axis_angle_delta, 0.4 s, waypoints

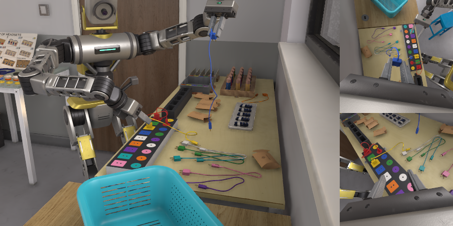R 511 -33 898, -19 71 -68, 97 26 0, 60. L 530 261 1180, 19 -44 -88, -92 -40 0, 22. Base. Camera 1517 -502 1320, -81 47 -34, 50 86 0

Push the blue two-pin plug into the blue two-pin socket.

left gripper: 0.0
base: 0.0 0.0 0.0
